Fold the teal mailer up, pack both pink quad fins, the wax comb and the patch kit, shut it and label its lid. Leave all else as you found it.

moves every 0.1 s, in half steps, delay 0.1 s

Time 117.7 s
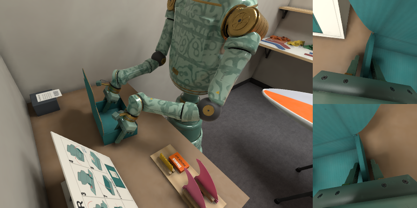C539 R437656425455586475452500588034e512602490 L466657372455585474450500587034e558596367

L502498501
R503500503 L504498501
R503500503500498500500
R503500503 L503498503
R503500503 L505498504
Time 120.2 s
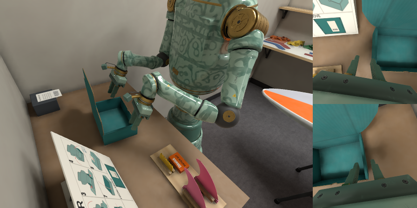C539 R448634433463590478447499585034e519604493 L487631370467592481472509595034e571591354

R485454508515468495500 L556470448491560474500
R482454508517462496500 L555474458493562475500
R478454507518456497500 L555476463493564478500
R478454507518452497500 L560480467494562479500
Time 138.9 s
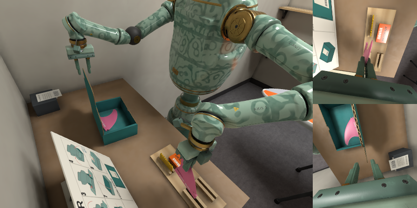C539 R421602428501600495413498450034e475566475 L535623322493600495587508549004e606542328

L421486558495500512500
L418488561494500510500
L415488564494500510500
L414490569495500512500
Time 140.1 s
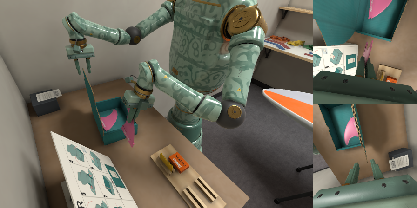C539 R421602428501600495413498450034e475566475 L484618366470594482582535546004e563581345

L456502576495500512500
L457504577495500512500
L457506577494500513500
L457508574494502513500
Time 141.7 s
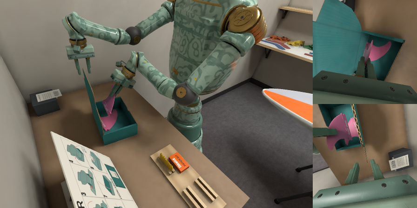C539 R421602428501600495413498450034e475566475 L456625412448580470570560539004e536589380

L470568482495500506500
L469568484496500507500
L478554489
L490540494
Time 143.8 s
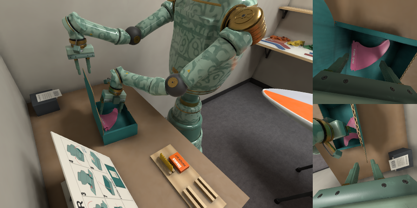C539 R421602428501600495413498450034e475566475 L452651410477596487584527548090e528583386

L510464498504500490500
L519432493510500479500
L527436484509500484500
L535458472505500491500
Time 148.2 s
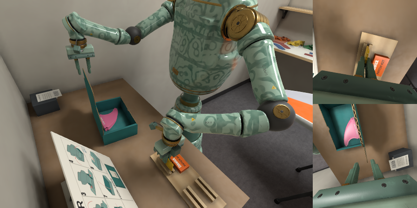C539 R421602428501600495413498450034e475566475 L523647343499600499580501560005e592572336

L457442534497518503500
L438448547497518503500
L423460550496512505500
L415470546495504509500
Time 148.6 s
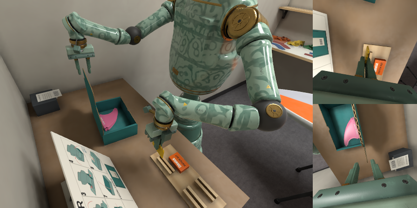C539 R421602428501600495413498450034e475566475 L512635351496600497587505550005e585571335

L426482537495500509500
L441488528496500507500
L449490525498500506500
L448490526498500506500
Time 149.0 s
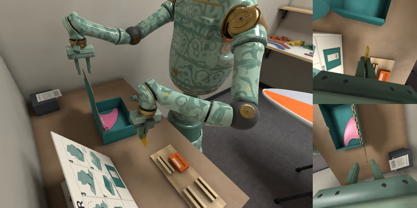C539 R421602428501600495413498450034e475566475 L497632358491599494587511549005e571576339

L439492543496500507500e449522535
L431492559495498509500
L436494569495500509500
L444498574495500509500
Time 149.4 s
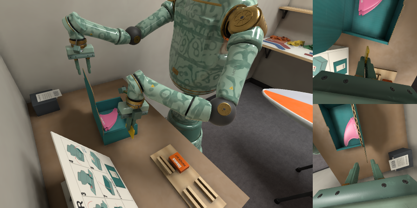C539 R421602428501600495413498450034e475566475 L482630368486599491586516549005e559581347

L450498576498500509500
L453498576498500509500
L450498576496500507500
L453500576498500506500
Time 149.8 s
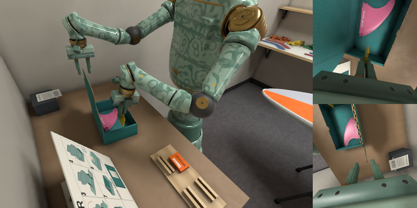C539 R421602428501600495413498450034e475566475 L471631384481597488585523548005e546583357

L453502579498500506500
L455502580498500506500
L456502578498502506500
L460502574498502506500
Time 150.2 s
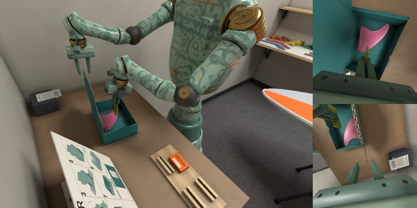C539 R421602428501600495413498450034e475566475 L459631401477596486584527548005e535584371

L478502544
L493500515
hold
hold
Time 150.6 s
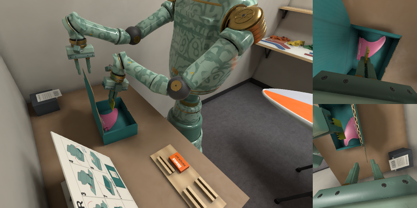C539 R421602428501600495413498450034e475566475 L455632409475596485584529547005e529583379

hold
hold
L491536495500498503500
L481570491498498506500
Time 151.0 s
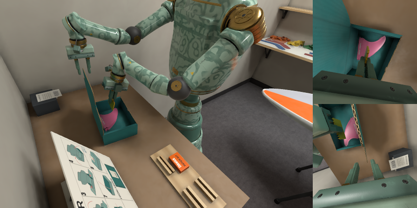C539 R421602428501600495413498450034e475566475 L454633409475596485583529547005e529583379

L481568491
L485554493499502504500
L491540495
L495526496
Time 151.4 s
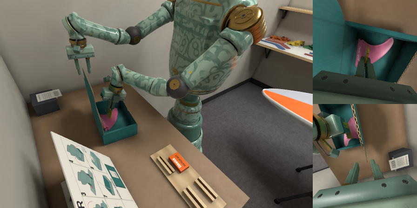C539 R421602428501600495413498450034e475566475 L451647407472595484582532547005e529583383

L498514499
L500504500
hold
hold
L506502502504500493540
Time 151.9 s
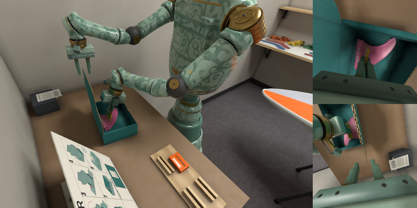C539 R421602428501600495413498450034e475566475 L450650407472595484582532547005e529584384

L510504506507500485540
L512504508509500484540
L513504506507500485540
L507502504505500491540
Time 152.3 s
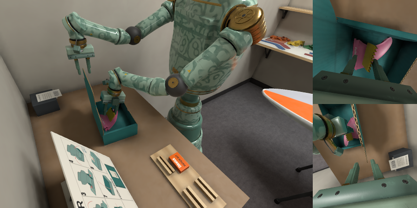C539 R421602428501600495413498450034e475566475 L452651408480597489585523548049e527583385

L502500501503500497526
L500498500
hold
hold
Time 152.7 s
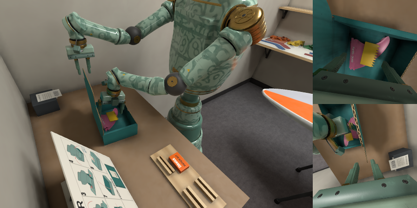C539 R421602428501600495413498450034e475566475 L453651408484598491585518549104e526582386

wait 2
L511462499500500497500
L521430497501500496500
L529436488503496497500
L538456477504492495500
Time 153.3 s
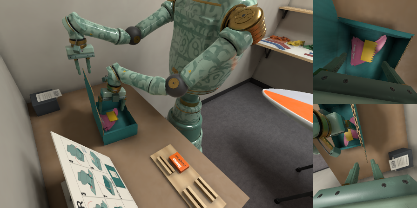C539 R421602428501600495413498450034e475566475 L455643408486599491586517549104e528582383

L552472458504484495500
L566480438504472498500
L582482417506458500500
L592484403507448501500
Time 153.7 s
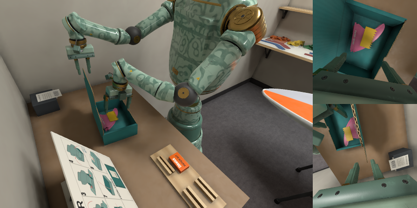C539 R421602428501600495413498450034e475566475 L466636400488599493579514560104e537586372

L600488393507442501500
L607492389508438499500
L607494394510436501500
L606494399510434501500
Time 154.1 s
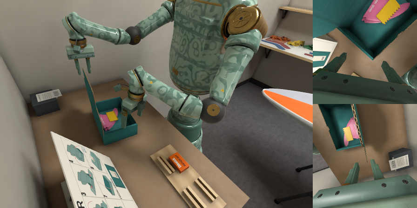C539 R421602428501600495413498450034e475566475 L490633375489599494542510590104e566586350

L603496409508436499500
L598502423507438498500
L603514436507436495500
L608526445508434494500
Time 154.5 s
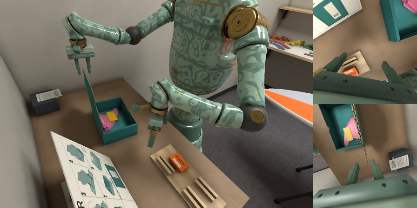C539 R421602428501600495413498450034e475566475 L510632358491599495500505600104e584580341

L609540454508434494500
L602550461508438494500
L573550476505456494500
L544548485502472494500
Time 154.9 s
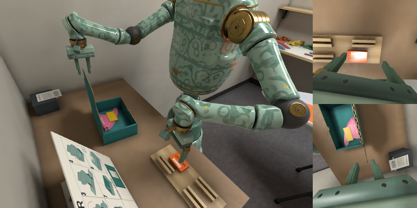C539 R421602428501600495413498450034e475566475 L534640348497600498452500588104e604569337

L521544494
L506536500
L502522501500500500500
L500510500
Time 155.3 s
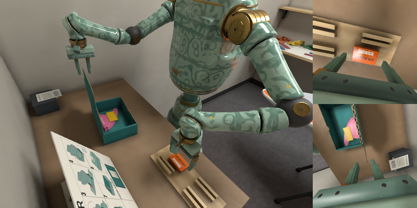C539 R421602428501600495413498450034e475566475 L540650346499600499442500581104e607570339

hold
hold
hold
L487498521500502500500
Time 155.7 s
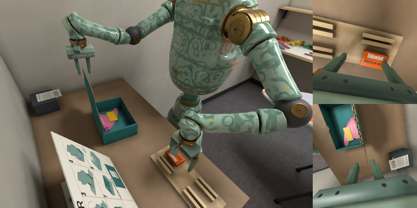C539 R421602428501600495413498450034e475566475 L540651346499600499441500581104e607571339

L474498539
L479498530500502500500
L491500513
hold
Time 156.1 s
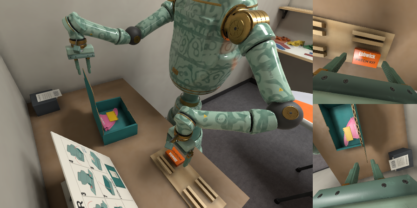C539 R421602428501600495413498450034e475566475 L536651352499600499443500582104e604575341

hold
hold
hold
L500502500
L500506500
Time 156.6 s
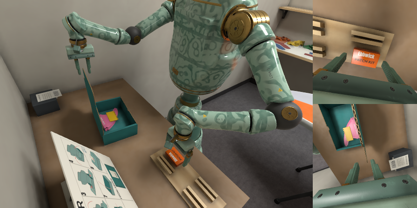C539 R421602428501600495413498450034e475566475 L535652352499600499443500582104e604576342

L502508501
L500508503
L499508502
L500508500
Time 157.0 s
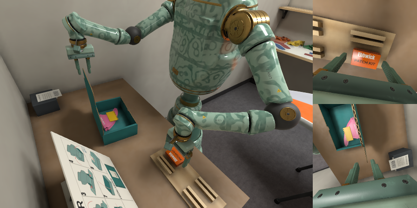C539 R421602428501600495413498450034e475566475 L535654352499600499443500582104e604576342

L502508501
L502510501
L500508500
L500508500
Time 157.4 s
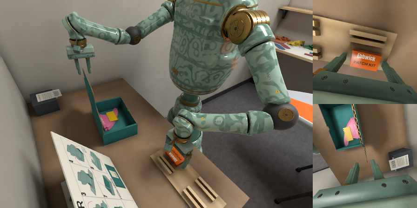C539 R421602428501600495413498450034e475566475 L536656352499600499443500582104e603578343

L500506500
L500504500
hold
hold
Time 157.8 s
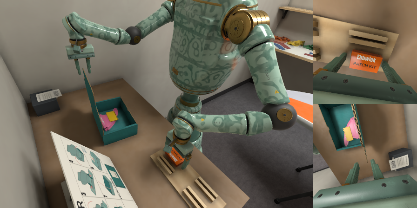C539 R421602428501600495413498450034e475566475 L535657352499600499443500582104e603578344

L502498501500502500472
hold
hold
L500500500500500500495
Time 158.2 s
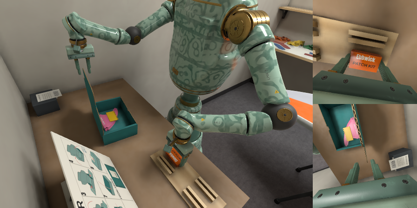C539 R421602428501600495413498450034e475566475 L536657352499600499443500582079e603578344

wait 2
L500476500
L499454502499502502500
L492448506500514500500
L483452514500532500500
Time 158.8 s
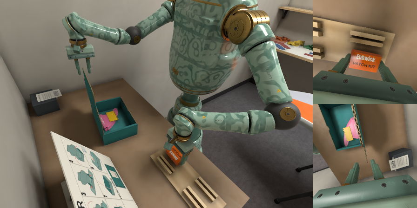C539 R421602428501600495413498450034e475566475 L535652352499600499444500583078e604576342

L467456519498556499500
L452460525498574499500e455518500
L438464526498578499500
L427470524498574499500
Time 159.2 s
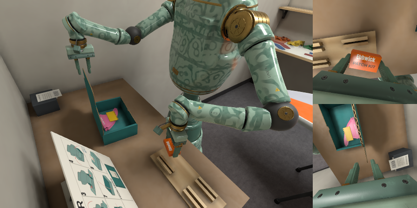C539 R421602428501600495413498450034e475566475 L528642356499600499481501598078e597576340

L405474518498572499500
L386478513499572502500
L375480513499570502500
L375482522499566502500
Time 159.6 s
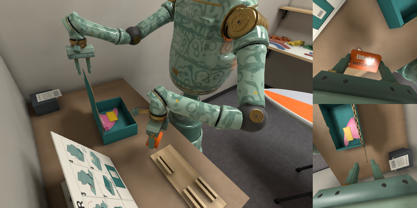C539 R421602428501600495413498450034e475566475 L508637360500600499536501593078e577581342

L395488536499556502500e399510547
L416494552499546502500e416510552
L431498567499538502500
L438502578499534502500
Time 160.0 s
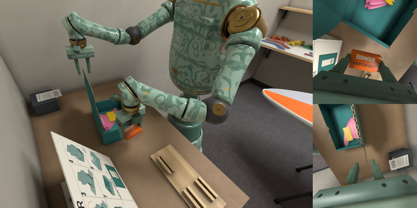C539 R421602428501600495413498450034e475566475 L484634367500600500573500568078e554583352

L440506588499528502500
L445506588499520502500
L467504556499510502500
hold
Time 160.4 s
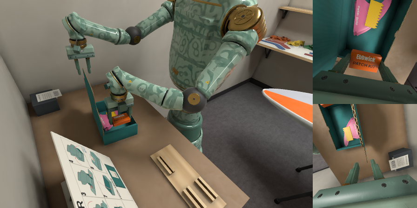C539 R421602428501600495413498450034e475566475 L470636385500600499586501551078e538583364

hold
hold
hold
hold
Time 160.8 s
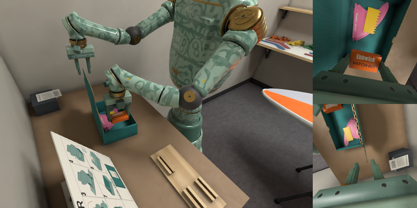C539 R421602428501600495413498450034e475566475 L468636387499600499587501550078e537583366

L500534500
L498566499
L499570502
L499562502
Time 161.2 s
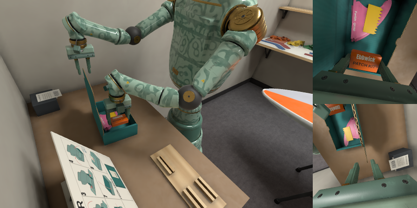C539 R421602428501600495413498450034e475566475 L468643387500600499587501550078e537585368

L500550500
L500540500
L500530500
L502522501
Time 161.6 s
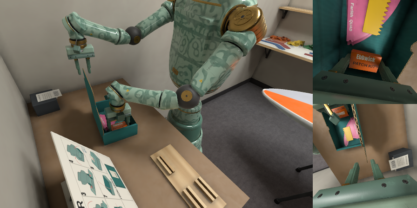C539 R421602428501600495413498450034e475566475 L468655387499600499587501550078e537586372

L502510501
hold
hold
L500498500500500500516
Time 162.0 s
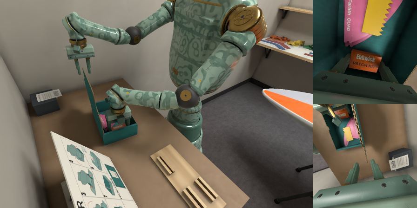C539 R421602428501600495413498450034e475566475 L468658387499600499587501550078e537587373

L500492500
L502472501
L503458500
L503470500
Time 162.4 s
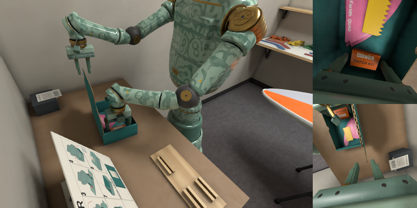C539 R421602428501600495413498450034e475566475 L468655387499600499587502550094e537587372

hold
L500498500
hold
L501494498500500500460
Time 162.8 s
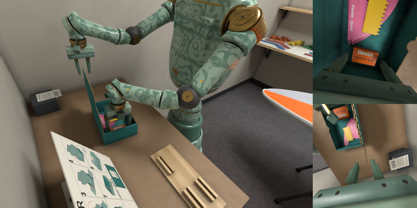C539 R421602428501600495413498450034e475566475 L468652387499600499587501550094e537586371

L505466497500500500460
L508436491500500500460
L511424481502498501479
L516428469505494504500
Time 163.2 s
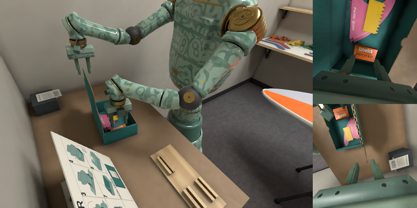C539 R421602428501600495413498450034e475566475 L469644386499600499587502550050e538585368

L522428447508486509500
L524430426513478516500
L526432409520470523500
L523436403526466525500
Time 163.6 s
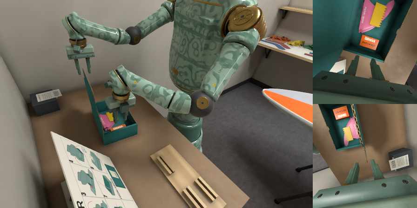C539 R421602428501600495413498450034e475566475 L473628375491599504581506559034e547582355

L512442413529470525500e570490452
L499450428531478522500e549492471
L481458449531496516500e513488485
L463466466528516514500e476486498
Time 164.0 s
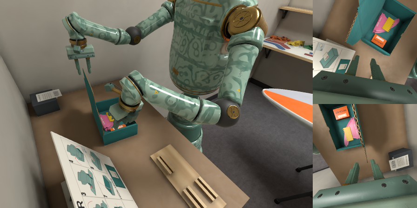C539 R421602428501600495413498450034e475566475 L476616356470593520565505576034e562580344

L450474475528538514500e440478509
L446480483525554514500e413466518
L463486491516540512500
L483494498508520507500
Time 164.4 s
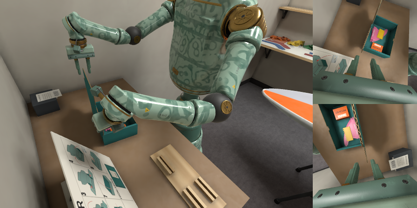C539 R421602428501600495413498451034e475566475 L466609350470583547582498557034e550575346

hold
hold
hold
hold
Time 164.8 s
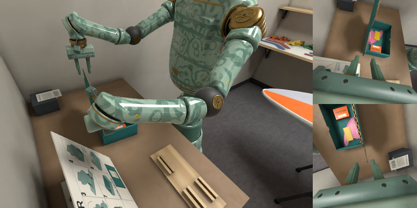C539 R421602428501600495413498450034e475566475 L464609349471580553587498549034e546572347

R493514496501502496500 L491510508
R487530494505504491500 L483524517500498500500
R490542496 L482534524
R497548497 L485540527
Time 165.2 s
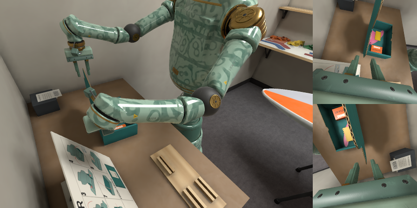C539 R420605427504600497412502452034e473562474 L461611351471580553587498550034e544573349

R503544500 L489534525
R503532500 L493526520
R501518498 L496514510
hold
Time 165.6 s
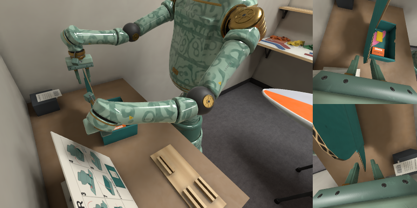C539 R420615427505600497412503452034e473562474 L459619356471580553586498550034e542576353

hold
R502498501
hold
R502498501500500500466 L500498500500500500466
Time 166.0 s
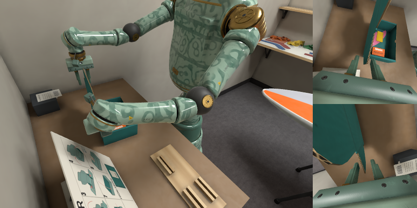C539 R420616427505600497412503452034e473562474 L458620356471580552586498550034e542576353

hold
hold
L502500501
hold
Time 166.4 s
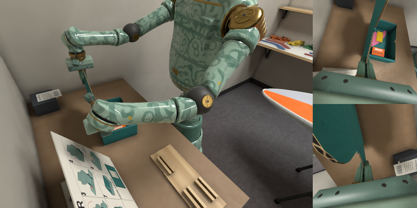C539 R420616427504600497412502452002e473563474 L458620356471580553586498550002e541576353

hold
R507500504500516500500 L505500504499484502500
R515500505500532500500 L512500508499466502500
R517500504500538500500 L515500510499462502500
R517500504501538498500 L514500512500462500500
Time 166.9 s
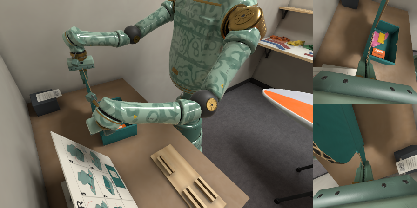C539 R421616428503600496407502462002e474566475 L459620357465580548579498561002e547579352

R516500503501538498500 L511500512500462500500
R517500502501538498500 L509500513500462500500
R518500500501538498500 L511498515500464500500
R518500500501538498500 L510498516500464500500
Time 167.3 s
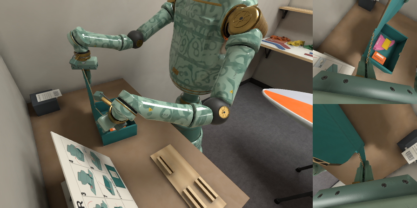C539 R425615428502600496400502494002e479573475 L462620360451581534556499583002e560586352

R518500497503538500500 L507498517500462500500e527524518
R518500497503538500500 L505498515500462500500
R517500496501538498500 L504498517500464500500
R518498494503538500500 L503498518500464500500
